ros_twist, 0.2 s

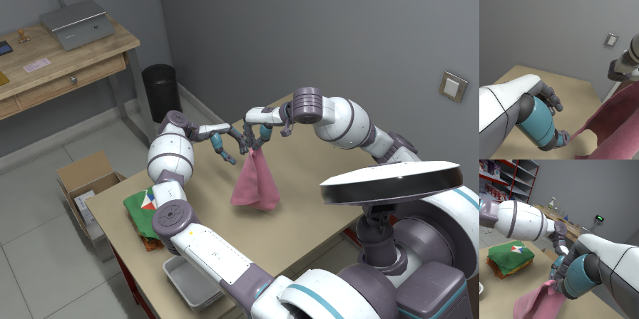R 665 -116 353, 19 15 -97, 94 25 23, 0, tips 19 47 153, 25 65 155, 5 62 154. L 783 -141 204, -70 -19 -69, -25 97 -2, 45, tips 21 -25 153, 30 -90 155, 6 -91 155. Base. Camera -140 536 1307, 57 -42 -70, -63 -77 -5

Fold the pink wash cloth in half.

right_twist: {linear: {x: 0.000, y: 0.000, z: 0.000}, angular: {x: 0.00, y: 0.00, z: 0.00}}
right_gripper: {position: 0.000}
right_thumb: {thumb_x: 0.000, thumb_y: 0.000, thumb_z: 0.000}
right_index: {index_x: 0.000, index_y: 0.000, index_z: 0.000}
right_middle: {middle_x: 0.000, middle_y: 0.000, middle_z: 0.000}
left_twist: {linear: {x: 0.000, y: 0.000, z: 0.000}, angular: {x: 0.00, y: 0.00, z: 0.00}}
left_gripper: {position: 0.045}
left_thumb: {thumb_x: 0.000, thumb_y: 0.000, thumb_z: 0.000}
left_index: {index_x: 0.000, index_y: 0.000, index_z: 0.000}
left_middle: {middle_x: 0.000, middle_y: 0.000, middle_z: 0.000}
cmd_vel: {linear: {x: 0.000, y: 0.000}, angular: {z: 0.00}}
